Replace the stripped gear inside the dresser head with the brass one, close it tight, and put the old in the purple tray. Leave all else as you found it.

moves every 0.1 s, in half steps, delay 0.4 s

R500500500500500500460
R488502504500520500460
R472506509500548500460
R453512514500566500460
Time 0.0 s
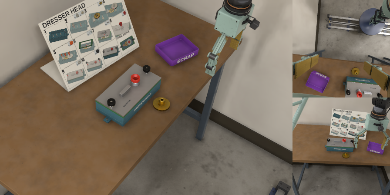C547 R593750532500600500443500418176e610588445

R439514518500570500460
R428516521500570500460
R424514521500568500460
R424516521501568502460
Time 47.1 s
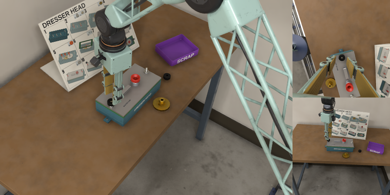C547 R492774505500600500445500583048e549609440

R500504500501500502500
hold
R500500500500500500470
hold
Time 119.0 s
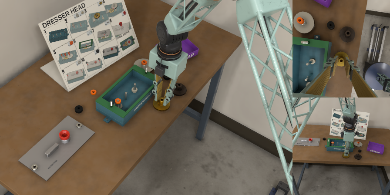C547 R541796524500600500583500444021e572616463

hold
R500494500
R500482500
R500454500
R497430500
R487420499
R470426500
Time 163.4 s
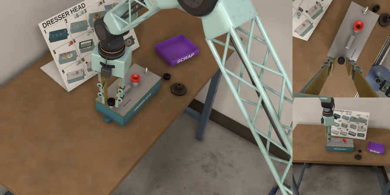C547 R491781505500600500599500486040e546612442

R500500500500490500500
hold
hold
R500500500500502500478
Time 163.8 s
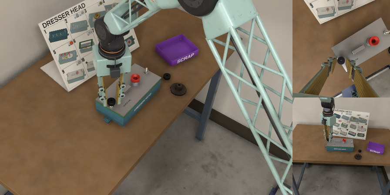C547 R491781505500600501595500533040e547612442

hold
R500500500500500500500
hold
hold
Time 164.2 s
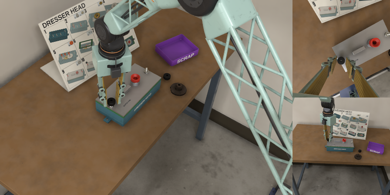C547 R491781505500600501595500532040e547612442

hold
R500500500500510500500
R500500500500540500500
R500500500500566500500
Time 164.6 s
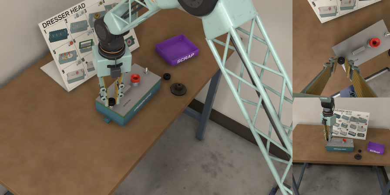C547 R491781505500600501595500532028e547612442

R500500500500576500500
R500500500500576500500
R500500500500578500500
R500500500500578500500
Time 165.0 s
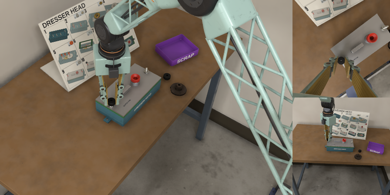C547 R491781505500600500600500504028e546612442

R500500500500576500500
R500500500500576500500
R500500500501578502500
R500500500501578502500
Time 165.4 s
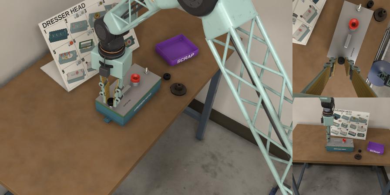C547 R491781505500600500585500447028e546612442

R498500501500576500500
R498500501501576502500
R498500501501578502500
R498500501500578500500
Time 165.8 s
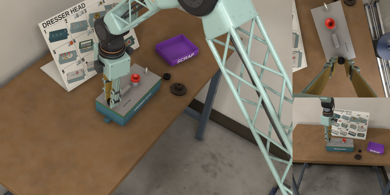C547 R492781505500600500539500408028e546612442

R498500501501578502500
R498500501501576502500
R498500501500576500500
R498500501500578500500
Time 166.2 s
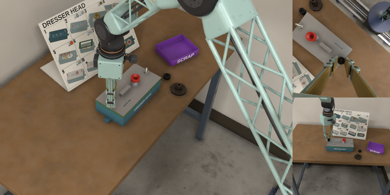C547 R492781505501600500480500402028e546612442

R498500501501578502500
R500500503501576502500
R500500503501576502500
R500500503501578502500
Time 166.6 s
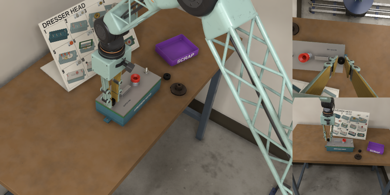C547 R491781504500600500428500431028e546612442

R500500503501578502500
R500500503501578502500
R500500503500576500500
R500500503500576500500
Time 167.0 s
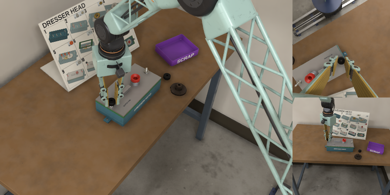C547 R491781504500600500401500484028e546612442

R500500503503578500500
R501500502503578500500
R501500502500576500500
R501500502500576500500
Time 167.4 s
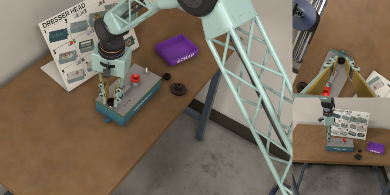C547 R491781504500600500409500542028e546613442

R501500502501578502500
R501500502500578500500
R501500502500578500500
R501500502502576499500
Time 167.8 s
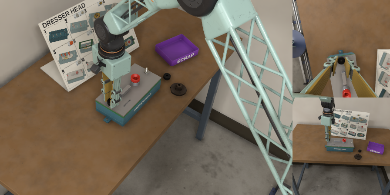C547 R491781504500600500449500586028e546612442

R501500502500576500500
R503500500500576500511
R503500500500550500500
R503500500502518499500
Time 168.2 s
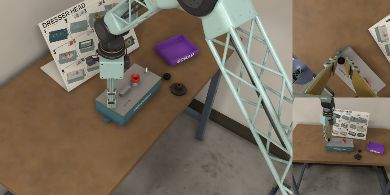C547 R491781505500600500507500600028e546613442

R500500500
R499500498500496500500
R500500500500472500500
R500500500500442500500
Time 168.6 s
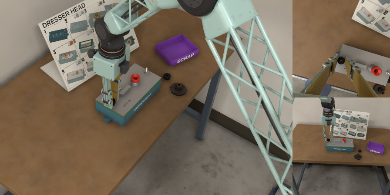C547 R492781505500600500544500590040e547612442

R500500500500424500500
R500500500500422500500
R500500500500422500500
R500500500500422500500
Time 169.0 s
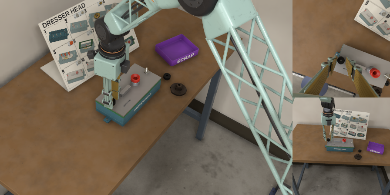C547 R491781505500600500523500597040e546612442

R500500500500424500500
R500500500500424500500
R500500500500422500500
R500500500500422500500
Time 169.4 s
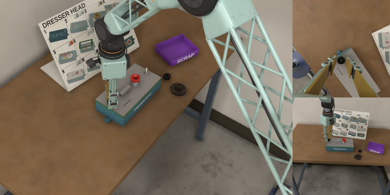C547 R491781505500600500463500593040e547612442

R500500500500424500500
R500500500500424500500
R500500500502424499500
R500500500502422499500
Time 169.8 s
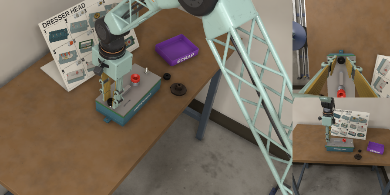C547 R491781505500600500417499555040e547612442

R500500500499422498500
R500500500499424498500
R500502500500424500500
R500500500500422500500
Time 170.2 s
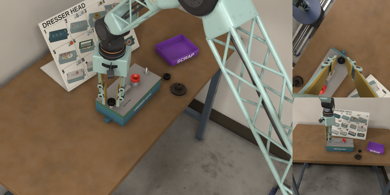C547 R491781505500600501400500498040e547612442

R500500500500422500500
R500500500500424500500
R500500500500424500500
R500500500500422500500
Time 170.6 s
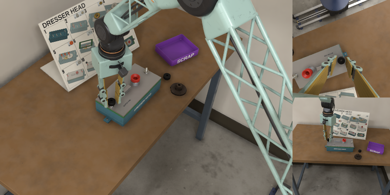C547 R491781505500600500419500442040e546612442

R500500500500424500500
R500500500500424500500
R500500500500424500500
R500500500500424500500
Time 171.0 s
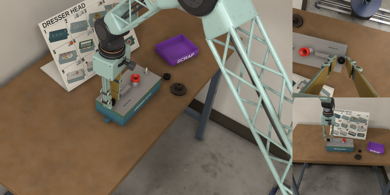C547 R491781505500600500466500406040e546612442

R500500500500422500500
R500500500500422500500
R500500500500424500500
R500500500500424500500
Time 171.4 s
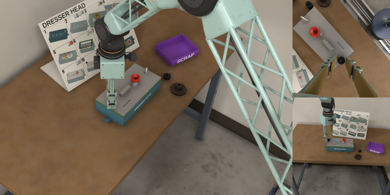C547 R491781505500600500525500403040e547612442

R500500500500422500500
R500500500500422500500
R500500500500424500500
R500500500500424500500
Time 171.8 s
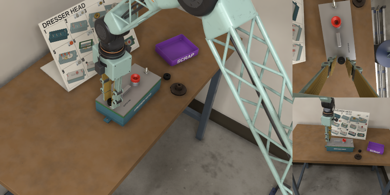C547 R491781505500600500576500435040e546613442

R500500500500424500500
R500500500500424500500
R500500500500438500500
R500500500500468500500
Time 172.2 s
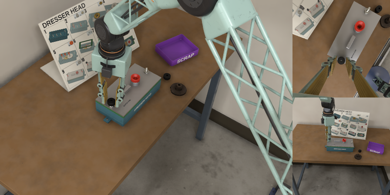C547 R491781505500600500599500490040e546613442

hold
hold
R500500500500502500478
hold
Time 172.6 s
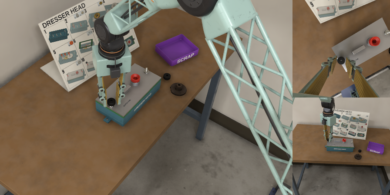C547 R491781505500600500594500533040e546613442

hold
hold
hold
hold
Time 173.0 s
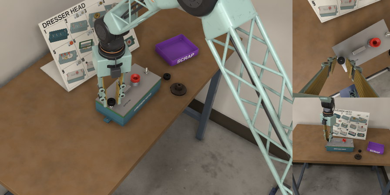C547 R491781505500600500594500533033e546613442

R500500500500504500500
R500500500500530500500
R500500500500562500500
R500500500500576500500
R500500500500576500500
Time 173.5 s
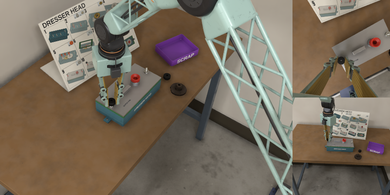C547 R491781505500600500595500532028e546613442

R500500500500576500500
R500500500500576500500
R500500500500578500500
R500500500500578500500
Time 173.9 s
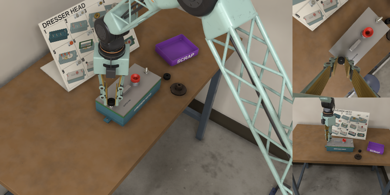C547 R491781505500600500599500486028e546613442

R500500500500578500500
R500500500500576500500
R500500500500576500500
R498500501500578500500
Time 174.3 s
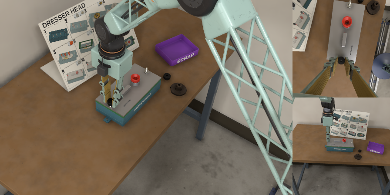C547 R491781505500600500574500432028e546613442

R498500501500578500500
R498500501500576500500
R498500501500576500500
R498500501500578500500
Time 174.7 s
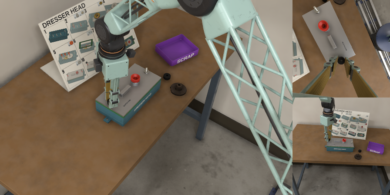C547 R491781505500600500522500403028e546613442

R498500501500578500500
R498500501500578500500
R498500501500576500500
R498500501500576500500
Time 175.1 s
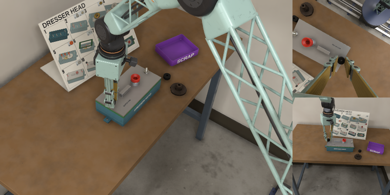C547 R491781505500600500463500407028e546613442

R498500501500578500500
R498500501500578500500
R498500501500576500500
R498500501500576500500
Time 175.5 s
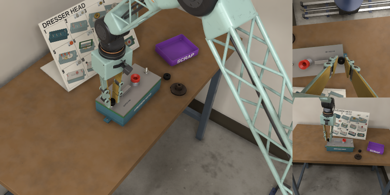C547 R491781504500600500417500444028e546613442

R500500503500578500500
R500500503500578500500
R500500500500576500500
R500500500500576500500
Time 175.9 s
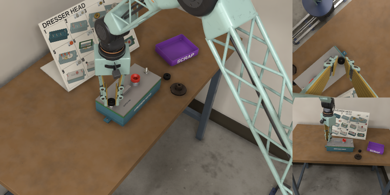C547 R491781504500600500400500501028e546613442

R500500500500578500500
R501500502500578500500
R501500502500578500500
R501500502500576500500
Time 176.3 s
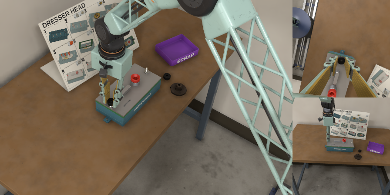C547 R491781504500600500419500558028e546613442

R500500500500576500500
R500500500500578500500
R500500500500578500500
R501500502500576500500
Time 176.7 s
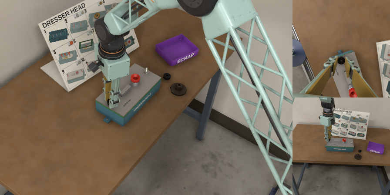C547 R491781505500600500466500594028e546613442

R501500502500558500511
R500500500500526500500
R500500500500506500500
hold
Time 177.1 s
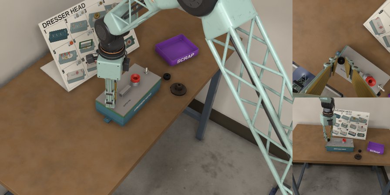C547 R491781505500600500526500597028e546613442

R500500500500482500500
R500500500500450500500
R500500500500428500500
R500500500500422500500
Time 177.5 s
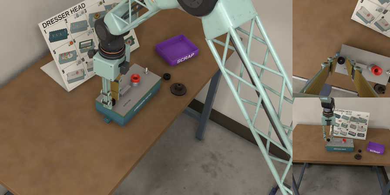C547 R491781505500600500544500590040e546613442

R500500500500422500500
R500500500500422500500
R500500500500422500500
R500500500500422500500
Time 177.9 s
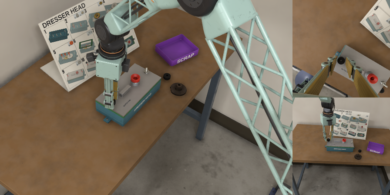C547 R491781505500600500505500600040e546613442

R500500500500424500500
R500500500500424500500
R500500500500422500500
R500500500502422499500
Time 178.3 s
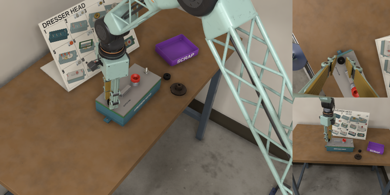C547 R491781505500600500447500585040e546613442

R500500500502424499500
R500500500500424500500
R500500500500424500500
R500500500500424500500
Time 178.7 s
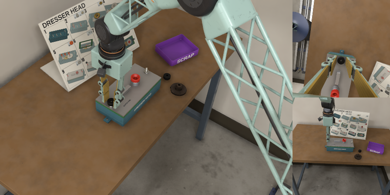C547 R491781505500600500408500539040e546613442

R500500500500424500500
R500500500499422498500
R500500500499422498500
R500500500500424500500
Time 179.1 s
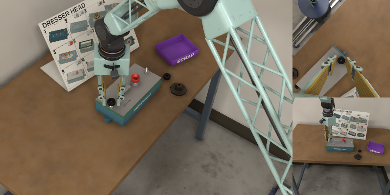C547 R491781505500600501402500480040e546612442

R500500500500424500500
R500500500500422500500
R500500500500424500500
R500500500500424500500
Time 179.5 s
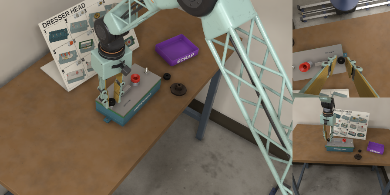C547 R491781505500600500431500428040e546613442

R500500500500424500500
R500500500500422500500
R500500500500422500500
R500500500500424500500
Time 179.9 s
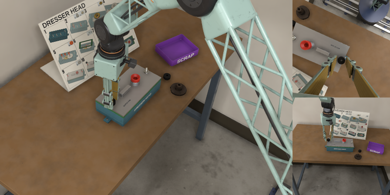C547 R491781505500600500483500401040e546613442

R500500500500424500500
R500498500500422500500
R500500500500422500500
R500500500500424500500
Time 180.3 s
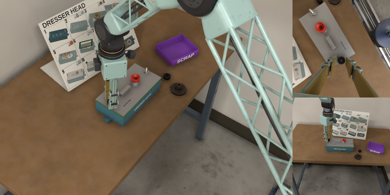C547 R491781505500600500543500410040e546613442

R500500500500424500500
R500500500500424500500
R500500500500422500500
R500500500500422500500
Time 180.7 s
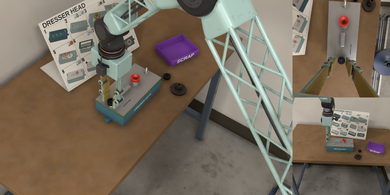C547 R491781505500600500587500450040e546613442

R500500500500432500500
R500500500500460500500
hold
hold
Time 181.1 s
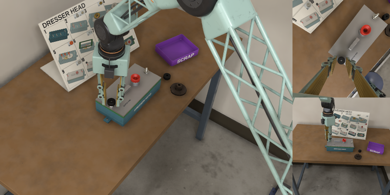C547 R491781505500600500600500508040e546613442

R500500500500502500478
hold
hold
hold
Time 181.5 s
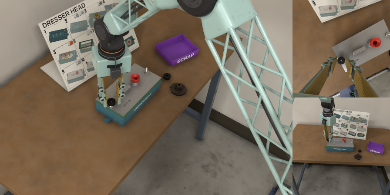C547 R491781505500600500594500533040e546613442

R500500500
hold
hold
R500500500500520500500
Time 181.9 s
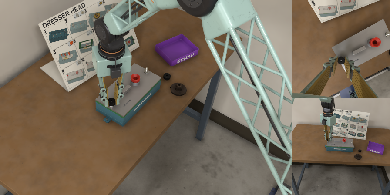C547 R491781505500600500595500533029e546613442

R500500500500554500500
R500500500500572500500
R500500500500576500500
R500500500500578500500
R500500500500578500500
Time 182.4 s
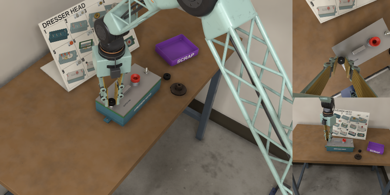C547 R491781505500600500598500521028e546613442

R500500500501576502500
R500500500501576502500
R500500500500578500500
R500500500500578500500
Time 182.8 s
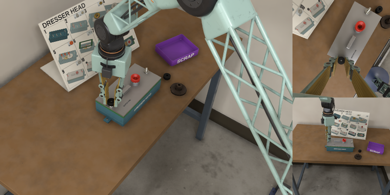C547 R491781505500600500592500461028e546613442

R500500500501578502500
R500500500500576500500
R498500501500576500500
R498500501501578502500
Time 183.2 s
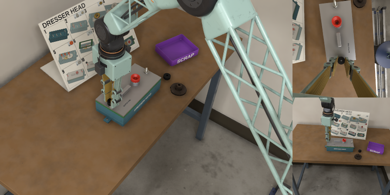C547 R491781505500600500554500416028e546613442

R498500501500578500500
R498500501500576500500
R498500501501576502500
R498500501501578502500
